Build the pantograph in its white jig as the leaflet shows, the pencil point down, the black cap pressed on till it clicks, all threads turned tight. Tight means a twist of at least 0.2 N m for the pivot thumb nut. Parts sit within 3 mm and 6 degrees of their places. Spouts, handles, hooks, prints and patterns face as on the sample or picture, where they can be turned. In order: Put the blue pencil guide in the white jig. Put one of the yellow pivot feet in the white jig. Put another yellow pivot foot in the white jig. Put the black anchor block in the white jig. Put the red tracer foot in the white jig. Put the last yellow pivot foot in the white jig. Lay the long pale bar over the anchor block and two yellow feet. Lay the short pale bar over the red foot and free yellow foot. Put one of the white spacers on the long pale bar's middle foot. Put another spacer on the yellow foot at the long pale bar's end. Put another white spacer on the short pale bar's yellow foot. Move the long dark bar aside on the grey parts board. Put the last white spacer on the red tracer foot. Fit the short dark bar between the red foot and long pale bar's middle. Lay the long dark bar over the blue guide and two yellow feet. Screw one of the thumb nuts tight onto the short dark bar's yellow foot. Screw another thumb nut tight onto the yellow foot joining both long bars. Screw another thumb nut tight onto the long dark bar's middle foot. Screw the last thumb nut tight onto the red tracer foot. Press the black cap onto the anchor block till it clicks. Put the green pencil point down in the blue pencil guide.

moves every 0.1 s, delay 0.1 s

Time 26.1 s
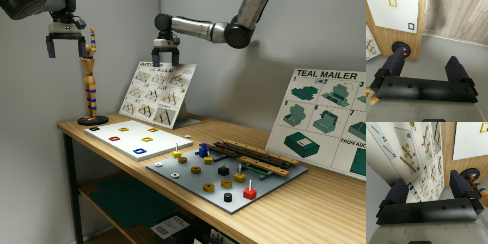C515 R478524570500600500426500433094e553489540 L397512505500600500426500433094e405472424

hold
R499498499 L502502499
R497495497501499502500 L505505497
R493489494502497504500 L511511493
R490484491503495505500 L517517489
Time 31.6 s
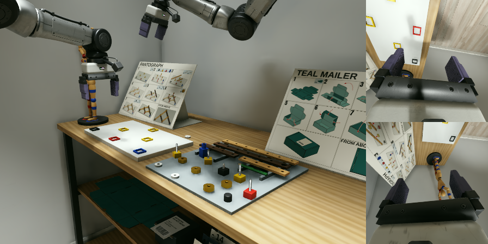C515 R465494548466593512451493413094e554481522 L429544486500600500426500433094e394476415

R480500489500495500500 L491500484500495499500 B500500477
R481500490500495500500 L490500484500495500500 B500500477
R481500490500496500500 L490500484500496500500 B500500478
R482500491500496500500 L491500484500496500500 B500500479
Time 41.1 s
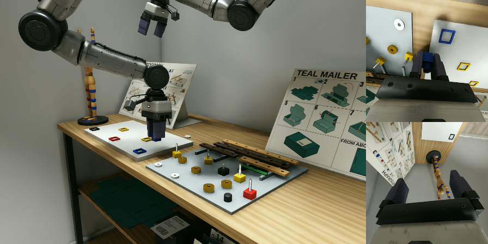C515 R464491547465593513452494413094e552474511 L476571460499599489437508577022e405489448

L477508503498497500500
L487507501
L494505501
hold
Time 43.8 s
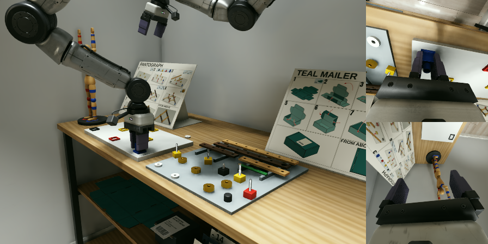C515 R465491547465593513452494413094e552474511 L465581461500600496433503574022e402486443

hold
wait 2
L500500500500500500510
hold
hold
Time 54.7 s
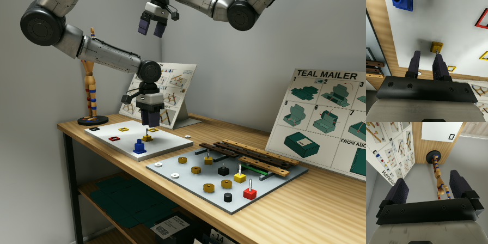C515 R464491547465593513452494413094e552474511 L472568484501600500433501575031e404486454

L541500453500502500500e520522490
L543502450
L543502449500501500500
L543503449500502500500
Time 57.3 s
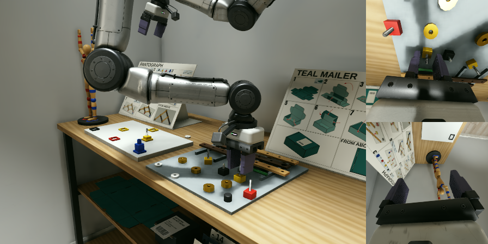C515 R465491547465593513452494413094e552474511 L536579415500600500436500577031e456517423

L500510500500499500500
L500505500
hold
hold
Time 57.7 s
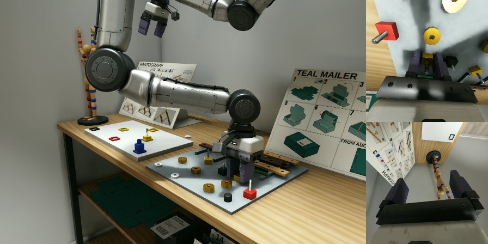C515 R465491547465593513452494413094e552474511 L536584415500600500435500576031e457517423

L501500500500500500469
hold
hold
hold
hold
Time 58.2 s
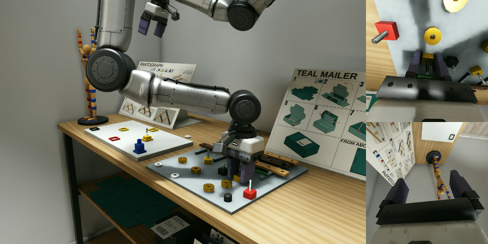C515 R465491547465593513452494413094e552474511 L536584415500600500435500576030e457517423

hold
hold
hold
L499497500
L499493500
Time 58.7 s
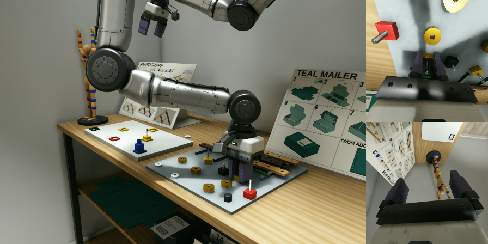C515 R465491547465593513452494413094e552474511 L536584415500600500435500576021e457517423

L500486500e497500503
L500481501
L497478506
L492477513499500500500
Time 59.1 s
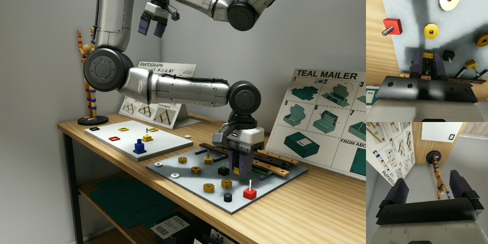C515 R465491547465593513452494413094e552474511 L536577415500600500435500576021e456517424

L485481524
L480487534499500500500
L474494544e474494528
L470499551498500501500e471491533
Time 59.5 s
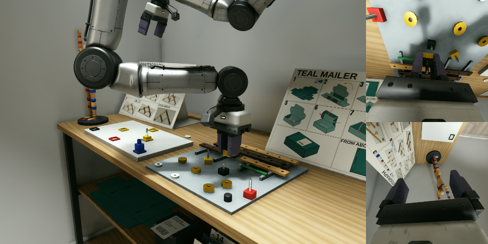C515 R465491547465593513452494413094e552474511 L528570426500600498435501576021e448516428

L468501556498499501500e470488533
L467502556498499500500
L467502554498500500500
L467502555498500500500
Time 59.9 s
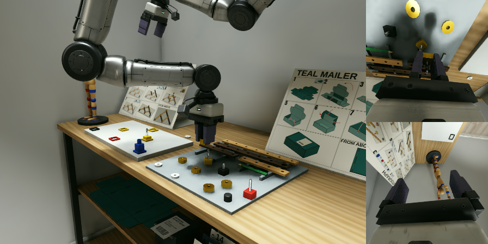C515 R465491547465593513452494413094e552474511 L514570450500600495435503576021e435511442

L468502556498499500500
L468502556498499501500
L468502555498500501500
L467502555498500500500e483481527
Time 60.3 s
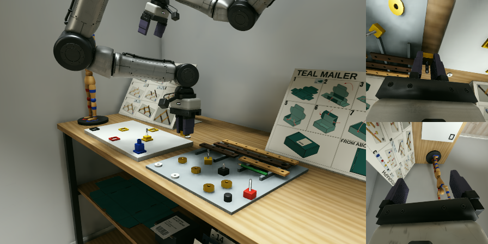C515 R465491547465593513452494413094e552474511 L499571473499600492434505575021e425504452

L467502555
L467502556499499500500
L468502555498499501500
L469502553498500501500
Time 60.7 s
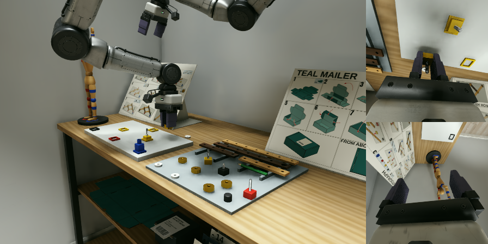C515 R465491547465593513452494413094e552474511 L484572496499599489434508574021e418496463

L471504549498500500500
L474506543
L481507533499500500500
L487507523
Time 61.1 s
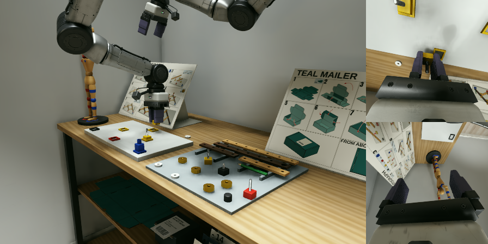C515 R464491547465593513452494413094e552474511 L471574516499599486434510574021e418492471

L493506512
L496505504
L499503501
hold
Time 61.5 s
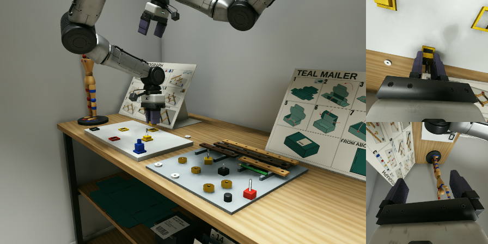C515 R465491547465593513452494413094e552474511 L468576521499599486434510574021e420492474

hold
hold
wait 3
L500503499
L500505499
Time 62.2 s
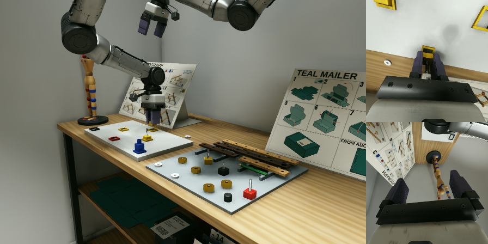C515 R465491547465593513452494413094e552474511 L468576521499599486434510574021e420492474

L500506498
L500506499500499501500
L500506499
L500504500500500500500
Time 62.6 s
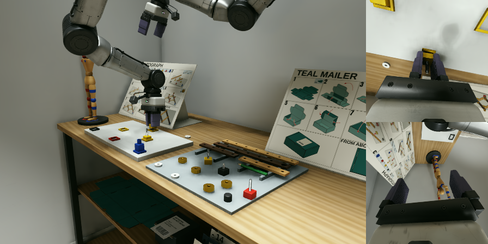C515 R465491547465593513452494413094e552474511 L468579520499599486433510574021e421493474

L500503500
L500502501
L500501502
L500501503
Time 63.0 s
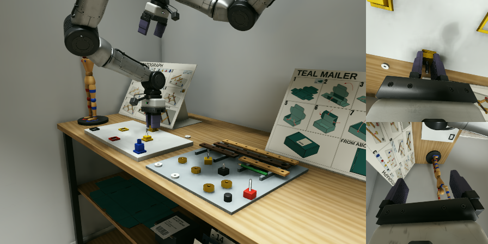C515 R465491547465593513452494413094e552474511 L468580520499599486433510574021e422494474

L500501502501500500500
L500501501503500500500
L500502499506500499500
L500502499508500499500
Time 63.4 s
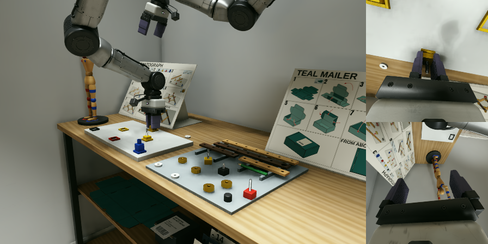C515 R465491547465593513452494413094e552474511 L468581521499599489433507574021e422494473

L500502499508500499500
L500502499506500499500
L500502499504500500500
hold
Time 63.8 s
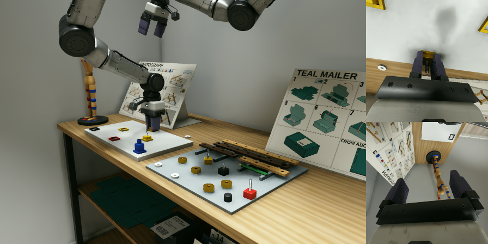C515 R465491547465593513452494413094e552474511 L468582521500600499433501574021e420494470

L500500500500500500500
hold
hold
L500500500500500500510
hold
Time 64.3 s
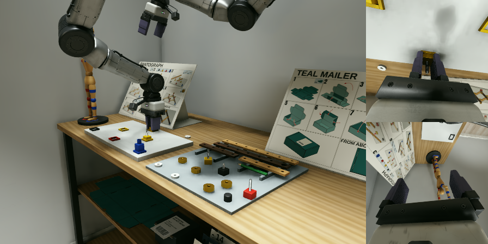C515 R465491547465593513452494413094e552474511 L468582521500600500433500574021e420494470

hold
hold
hold
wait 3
L500497500
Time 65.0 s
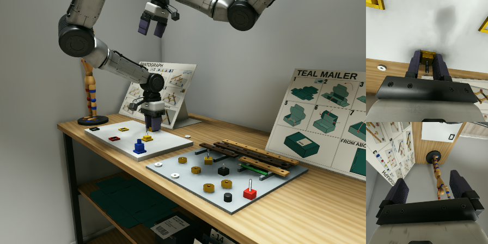C515 R465491547465593513452494413094e552474511 L468582521500600500433500574031e420494470

L500493500
L499487500
L500481499
L504476494
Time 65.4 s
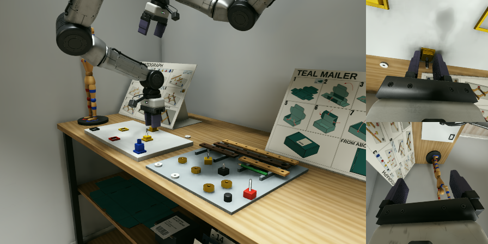C515 R465491547465593513452494413094e552474511 L468578520500600500433500574031e418493469

L507476488e489491499
L513480477
L518486468
L525494456
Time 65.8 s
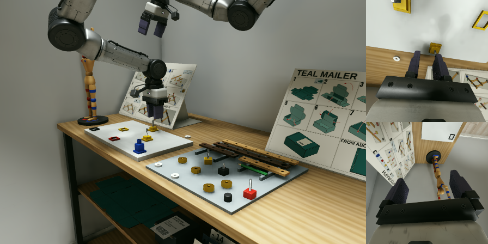C515 R464491547465593513452494413094e552474511 L472568514500600500433500574031e414490468

L530499448499499500500
L532501445
L532502444500499500500
L532502443
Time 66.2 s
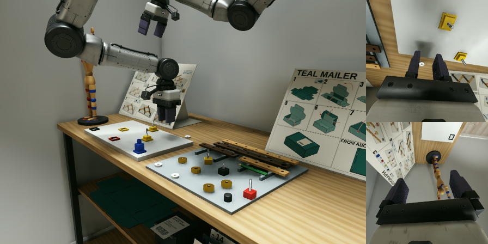C515 R465491547465593513452494413094e552474511 L486567492500600500433500574031e415495460

L532502443
L533503444e518519479
L533503444500499500500e520518478
L532502444
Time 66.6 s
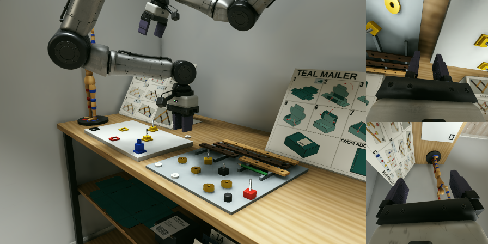C515 R465491547465593513452494413094e552474511 L500569468500600500432500573031e422503450

L532502443
L532502443
L531502445
L528504450500499500500e526512474
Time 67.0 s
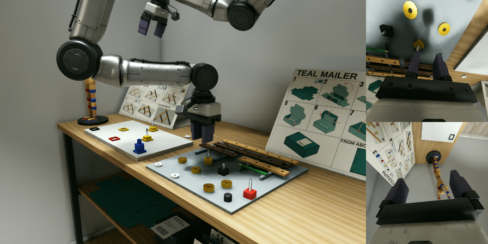C515 R465491547465593513452494413094e552474511 L515569444500600500431500573031e433510438

L525507456
L519507467
L513507476
L507506487
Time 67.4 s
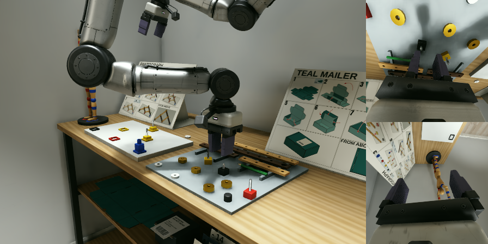C515 R465491547465593513452494413094e552474511 L526572427499600500431499572031e444515428

L503505495
hold
hold
hold
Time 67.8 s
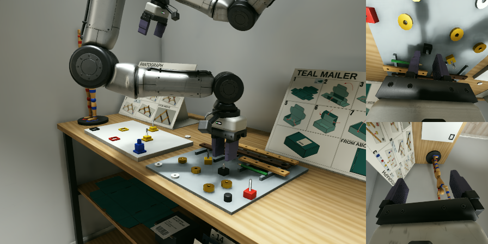C515 R465491547465593513452494413094e552474511 L527574425499600500431500572031e446515426

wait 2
L500504500
L500508500
L500514501500501499500
L500518501
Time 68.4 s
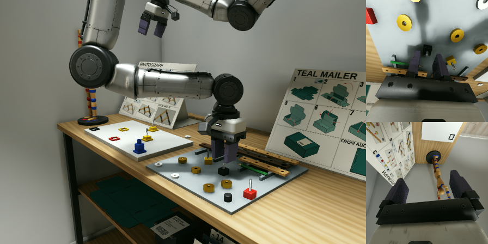C515 R465491547465593513452494413094e552474511 L527575425499600500431500572031e447515426

L500518501
L500515500
L500510499
L500505500
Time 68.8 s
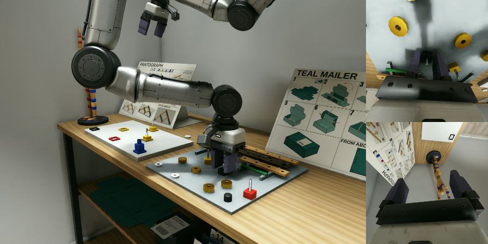C515 R465491547465593513452494413094e552474511 L527583425500600500432500573031e448515426

hold
hold
L500500500500501500469
hold
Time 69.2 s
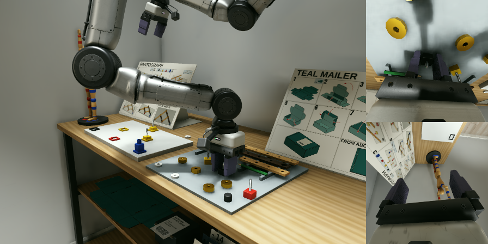C515 R465491547465593513452494413094e552474511 L527584425500600500432500573031e448516426

L500500500500500500500
hold
hold
hold
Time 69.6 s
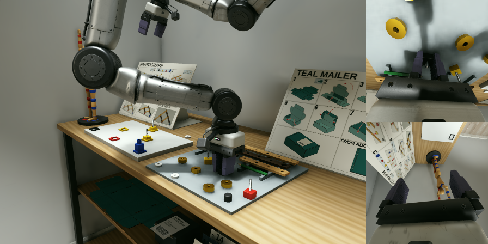C515 R465491547465593513452494413094e552474511 L527584425500600500432500573021e448516426

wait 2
L500497500
L499493500e498500504
L495489504
L489488510
L480487518499500500500
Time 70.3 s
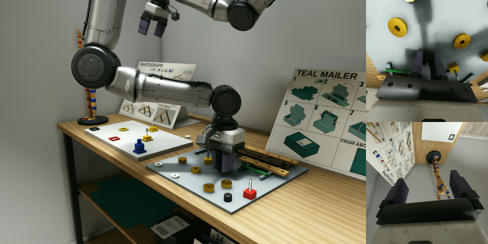C515 R465491547465593513452494413094e552474511 L526581426500600500432500573021e446515428

L472488525
L463492534499500500500
L456496539498500500500
L452498543498500501500
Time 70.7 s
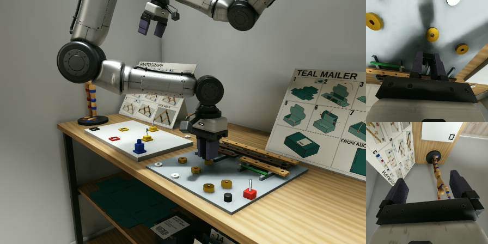C515 R465491547465593513452494413094e552474511 L514576436500600499432501573021e435511433

L452498543498501501500e462475526
L452499543e463473525
L452499544499500500500
L451499543498500500500
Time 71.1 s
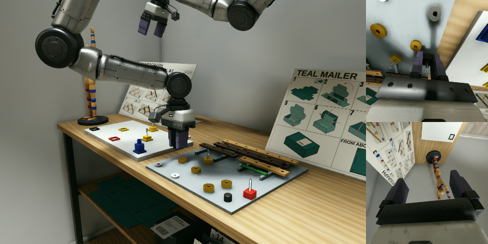C515 R465491547465593513452494413094e552474511 L493576453500600496433503574021e417501443

L452498543498500500500
L452498544
L452499544499500501500
L451499543498500501500
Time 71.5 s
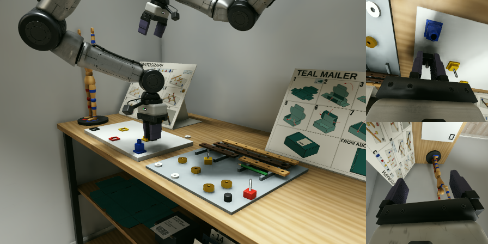C515 R465491547465593513452494413094e552474511 L471575472500600494433505574021e405489449

L451498543498500500500
L452498543498500500500
L452498543
L452498544499501501500
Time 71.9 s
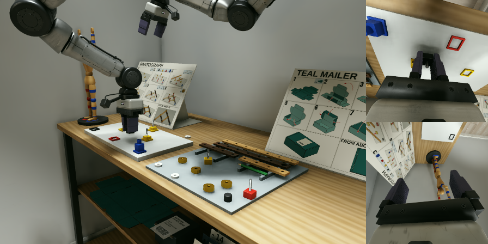C515 R465491547465593513452494413094e552474511 L450574489500600490433507574021e398479454

L452499543498501500500
L451499543498500500500
L452499543499500501500e504495519
L457500539499500501500e507498520
